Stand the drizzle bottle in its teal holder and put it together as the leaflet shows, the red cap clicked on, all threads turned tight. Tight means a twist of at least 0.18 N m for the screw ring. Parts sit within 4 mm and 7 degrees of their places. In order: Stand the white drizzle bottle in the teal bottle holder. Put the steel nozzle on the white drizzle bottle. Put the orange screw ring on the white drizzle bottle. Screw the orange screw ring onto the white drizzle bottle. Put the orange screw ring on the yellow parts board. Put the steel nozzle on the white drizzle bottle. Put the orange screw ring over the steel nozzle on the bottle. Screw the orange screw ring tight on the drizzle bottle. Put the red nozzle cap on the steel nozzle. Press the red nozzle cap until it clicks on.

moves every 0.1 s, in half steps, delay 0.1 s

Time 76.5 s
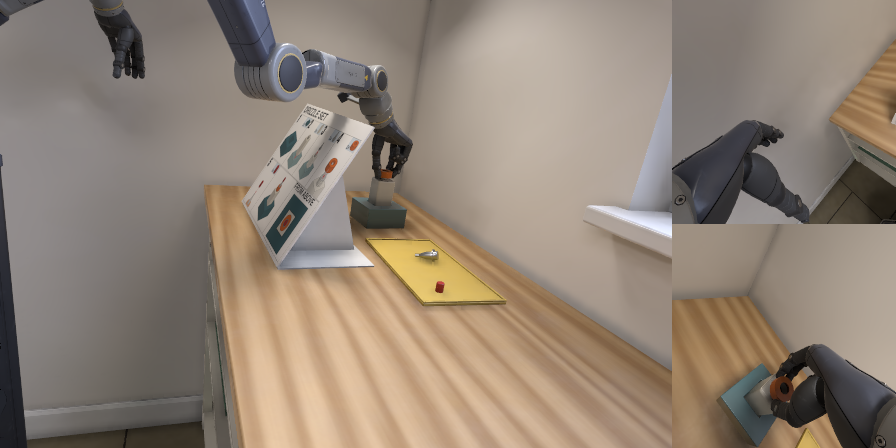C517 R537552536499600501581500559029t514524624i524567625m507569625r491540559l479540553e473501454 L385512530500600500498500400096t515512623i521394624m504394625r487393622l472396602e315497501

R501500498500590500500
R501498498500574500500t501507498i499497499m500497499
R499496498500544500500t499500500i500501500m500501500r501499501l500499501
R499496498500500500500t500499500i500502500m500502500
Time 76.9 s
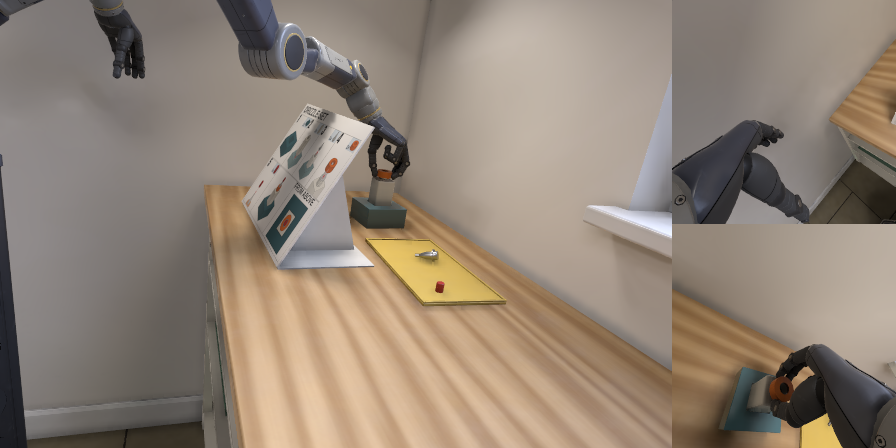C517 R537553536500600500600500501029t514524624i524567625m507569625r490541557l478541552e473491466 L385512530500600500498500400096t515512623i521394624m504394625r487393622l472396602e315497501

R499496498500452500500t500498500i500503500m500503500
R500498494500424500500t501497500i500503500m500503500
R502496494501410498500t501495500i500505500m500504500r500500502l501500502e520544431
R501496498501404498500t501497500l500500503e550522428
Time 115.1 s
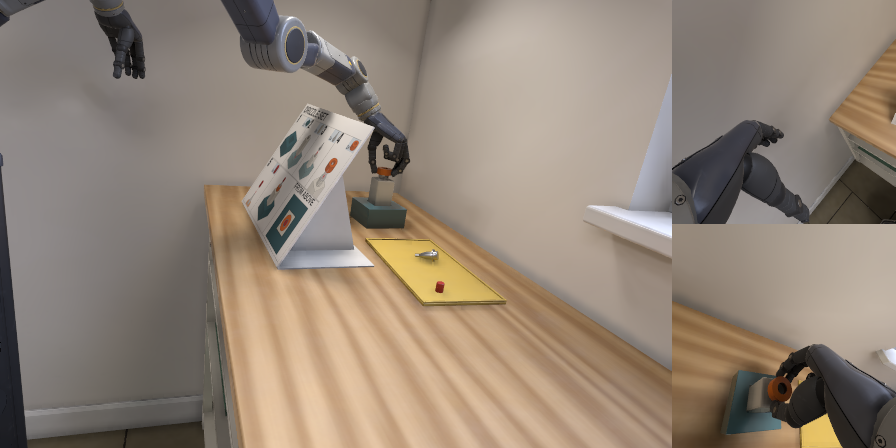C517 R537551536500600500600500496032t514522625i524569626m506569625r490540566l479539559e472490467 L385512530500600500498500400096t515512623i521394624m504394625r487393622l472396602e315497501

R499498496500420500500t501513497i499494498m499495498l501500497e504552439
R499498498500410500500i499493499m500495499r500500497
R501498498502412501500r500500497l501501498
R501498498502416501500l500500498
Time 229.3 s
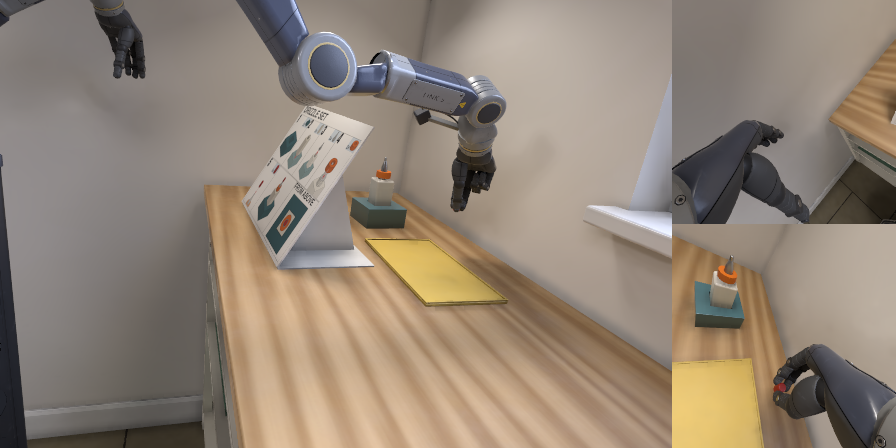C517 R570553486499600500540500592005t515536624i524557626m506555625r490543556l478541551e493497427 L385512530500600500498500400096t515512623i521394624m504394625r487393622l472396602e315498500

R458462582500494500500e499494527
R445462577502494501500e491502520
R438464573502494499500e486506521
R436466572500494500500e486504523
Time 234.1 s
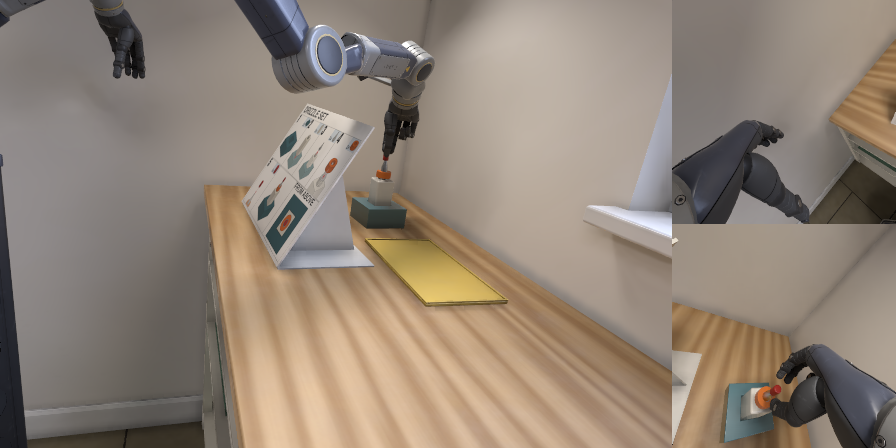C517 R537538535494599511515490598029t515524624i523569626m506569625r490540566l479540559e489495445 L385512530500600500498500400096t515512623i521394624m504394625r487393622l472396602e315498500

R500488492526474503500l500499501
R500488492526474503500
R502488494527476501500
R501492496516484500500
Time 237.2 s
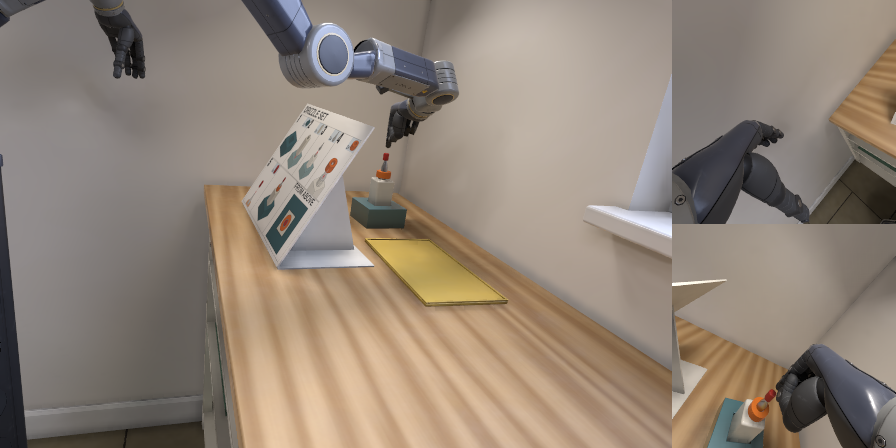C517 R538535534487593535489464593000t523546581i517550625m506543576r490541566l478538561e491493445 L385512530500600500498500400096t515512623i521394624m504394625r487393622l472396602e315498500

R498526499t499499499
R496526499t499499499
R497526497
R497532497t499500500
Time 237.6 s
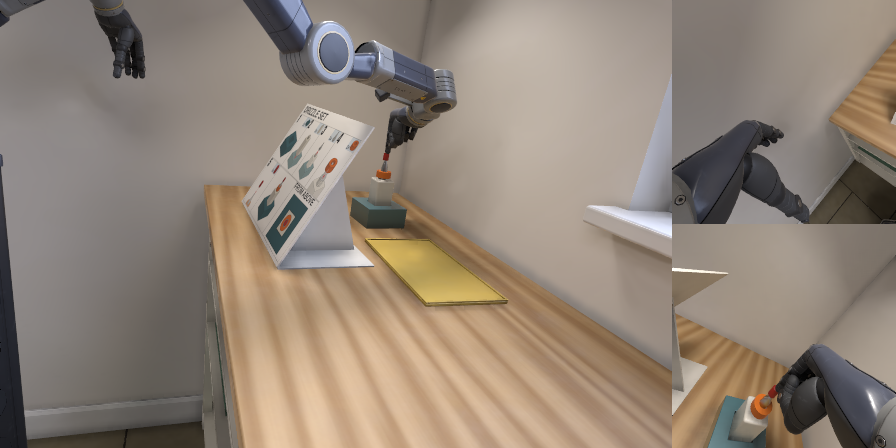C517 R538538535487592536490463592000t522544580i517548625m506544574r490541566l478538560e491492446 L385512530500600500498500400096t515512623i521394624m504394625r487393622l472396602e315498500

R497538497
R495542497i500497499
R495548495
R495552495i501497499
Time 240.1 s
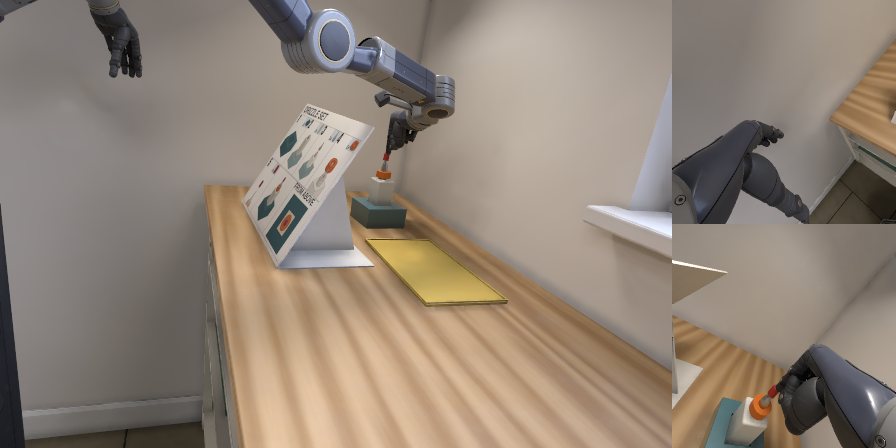C517 R538539536487591539490459591000t521544580i517549625m506544574r490541566l478538560e493489448 L383512529501600500498500400096t515512623i521394624m504394625r487393622l472396602e315498501

Ri501496498
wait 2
Ri500497498
hold
R490570489i500498499
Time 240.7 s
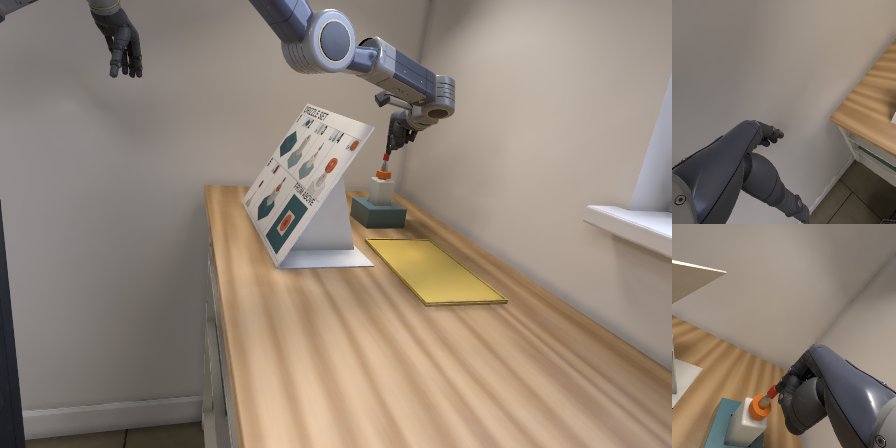C517 R539539536487591539490459591000t521544580i517548624m506544574r490541566l478538560e493489448 L383512529501600500498500400096t515512623i521394624m504394625r487393622l472396602e315498501

R492552490i500499499
R492528492i500499499
R491506494
R493488494i500499499
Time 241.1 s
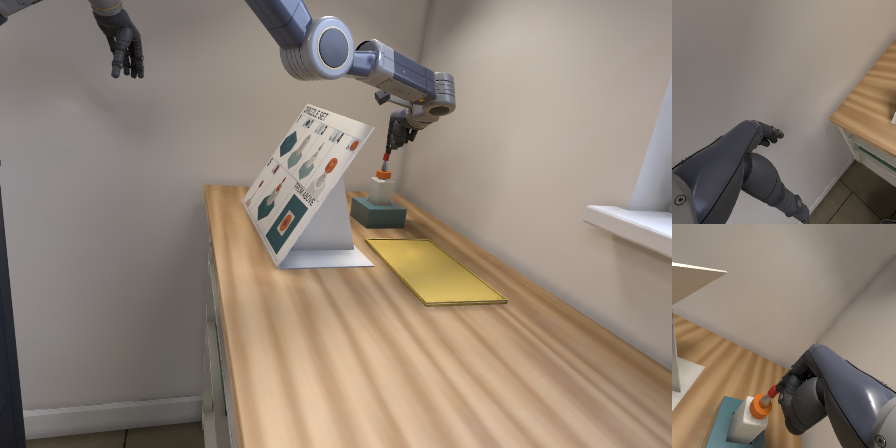C517 R538539535487592537490462592000t521544580i517548624m506544574r490541566l478538560e492491447 L384512530501600500498500400096t515512623i521394624m504394625r487393622l472396602e315498501

R494484492
hold
Ri500501500
hold
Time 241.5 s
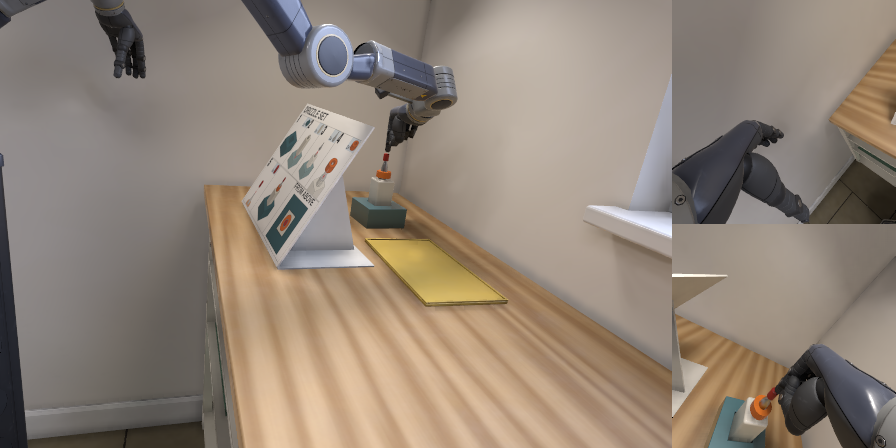C517 R538537535487593535490464593000t521544580i518546624m506544574r490541566l478538560e491493445 L385512530500600500498500400096t515512623i521394624m504394625r487393622l472396602e315498501

hold
R502510501i500501500
R501520498
R499522496
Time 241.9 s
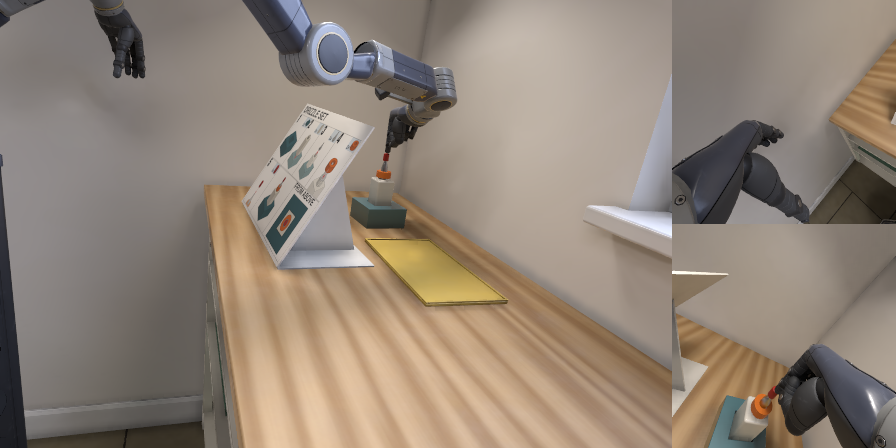C517 R538538535487593535489464593000t521544580i518545623m506544574r490541566l478538560e491493446 L385512530500600500498500400096t515512623i521394624m504394625r487393622l472396602e315498501

R497524495i500501500
R495530495
R495536495
R495540495i499502501
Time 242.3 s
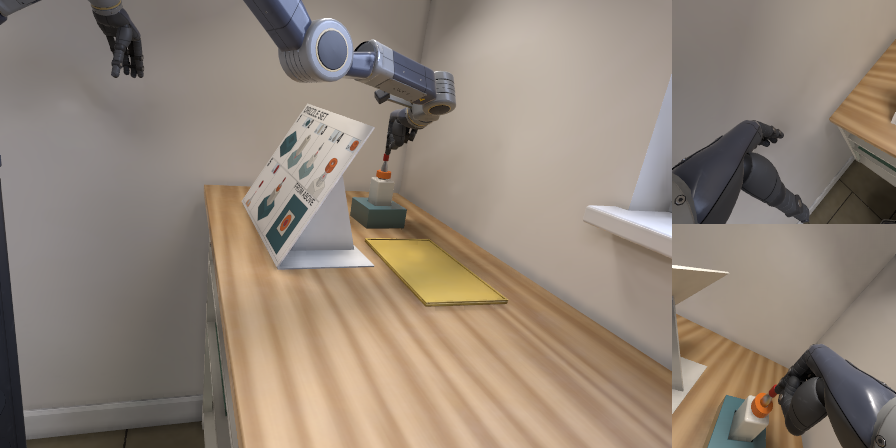C517 R538539535487592537490462592000t521544580i518546624m506544574r490541566l478538560e492492446 L384512529501600500498500400096t515512623i521394624m504394625r487393622l472396602e315498500

R495546495
R495552495
R495556495i499504501
hold
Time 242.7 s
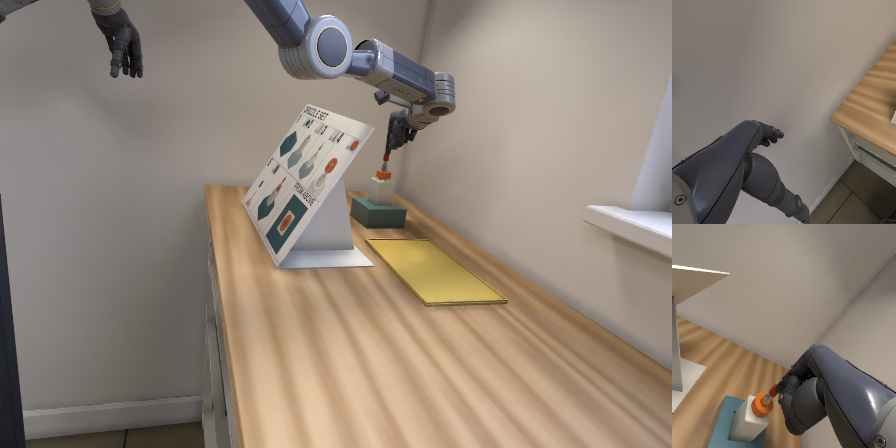C517 R538539534487592538489461591000t521544580i517548624m506544574r490541566l478538560e492491447 L384512529501600500498500400096t515512623i521394624m504394625r487393622l472396602e315498500

Ri499504501
hold
hold
R496534499
R496510499i499505501
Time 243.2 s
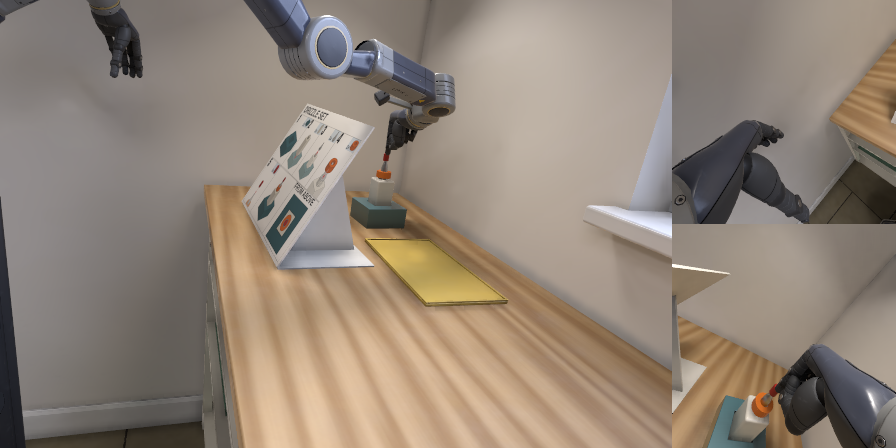C517 R538539534487592538489461591000t521544580i517548624m506544574r490541566l478538560e492491447 L384512529501600500498500400096t515512623i521394624m504394625r487393622l472396602e315498500

R498488501
R496466499
R484450481
R469448461i500502501
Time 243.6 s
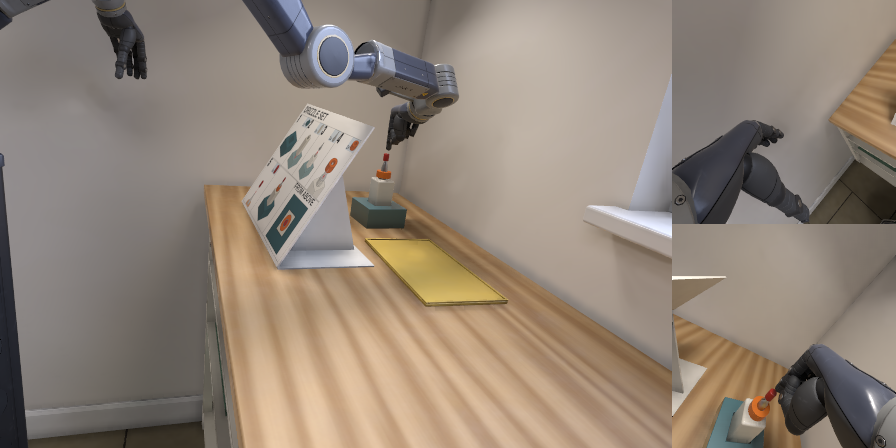C517 R538535535486593535489464593000t521544580i517548625m506544574r490541566l478538560e491493445 L386512531500600499498499400096t515512623i521394624m504394625r487393622l472396602e315498501

R456456445i500501500
R452462440i500499500
R455472445i500499500
R461478453i500499500
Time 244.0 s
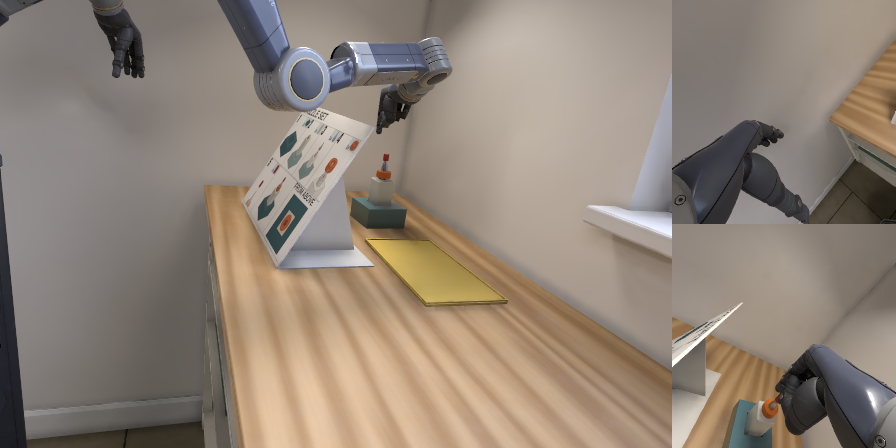C517 R528525523487593535490464593000t521544580i517548625m506544574r490541566l478538560e483503436 L385512530500600500498500400096t515512623i521394624m504394625r487393622l472396602e315498500

R469482461
R475486471
R486492482
hold
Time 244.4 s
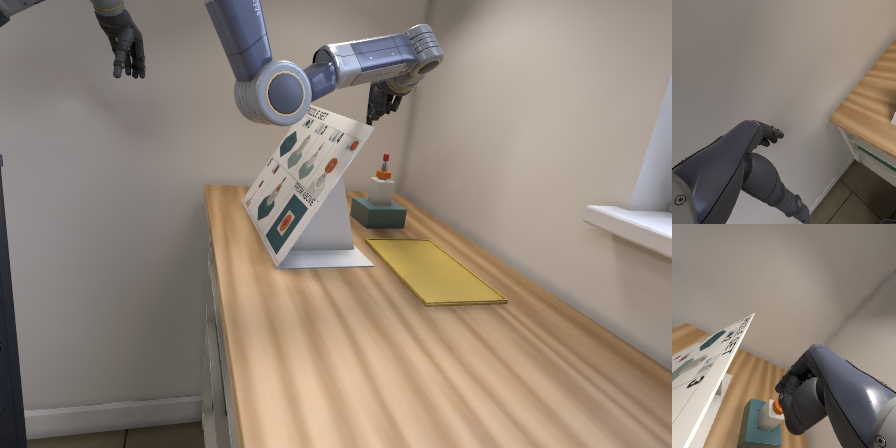C517 R522522515487593535490464593000t521544580i517548625m506544574r490541566l478538560e477508431 L385512530500600500498500400096t515512623i521394624m504394625r487393622l472396602e315498500

hold
hold
hold
hold
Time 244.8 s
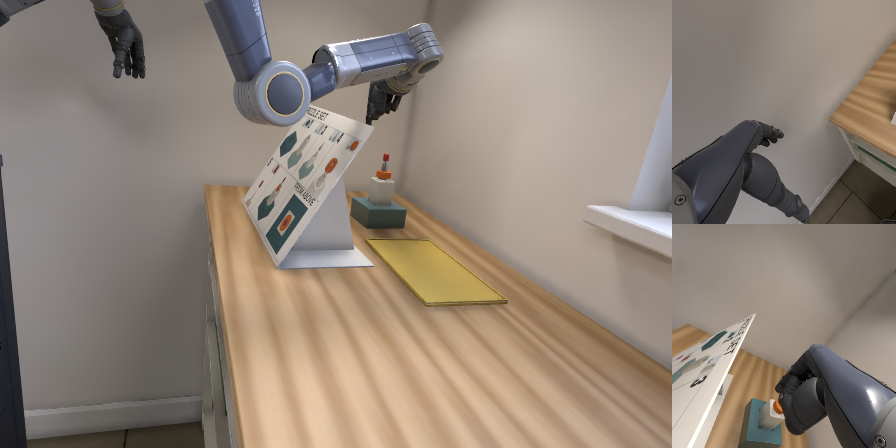C517 R522522515487593535490464593000t521544580i517548625m506544574r490541566l478538560e477508431 L385512530500600500498500400096t515512623i521394624m504394625r487393622l472396602e315498500

hold
hold
hold
hold
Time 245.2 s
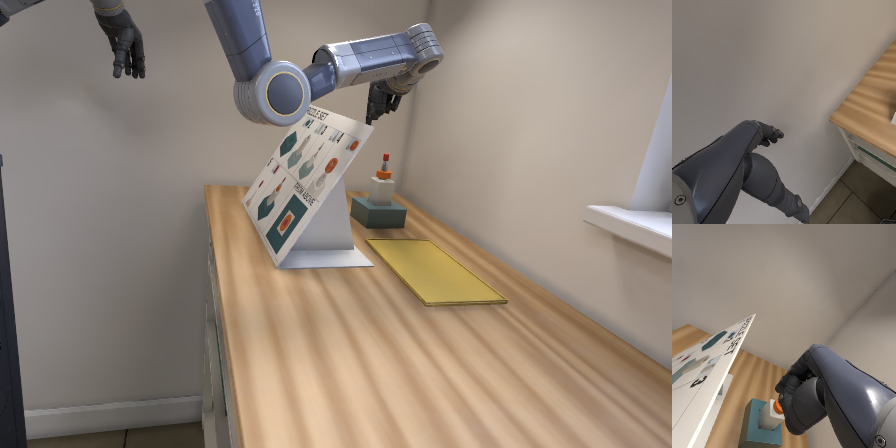C517 R522522515487593535489464593000t521544580i517548625m506544574r490541566l478538560e477508431 L385512530500600500498500400096t515512623i521394624m504394625r487393622l472396602e315498500

hold
hold
hold
hold
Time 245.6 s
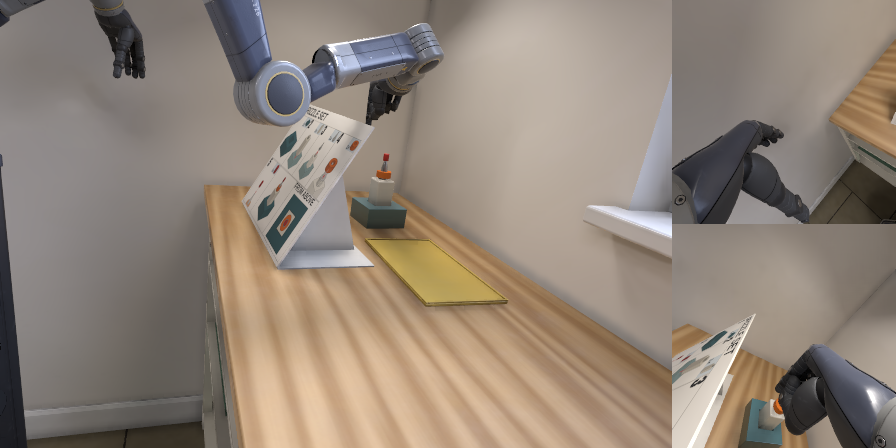C517 R522522515487593535489464593000t521544580i517548625m506544574r490541566l478538560e477508431 L385512530500600500498500400096t515512623i521394624m504394625r487393622l472396602e315498500

done
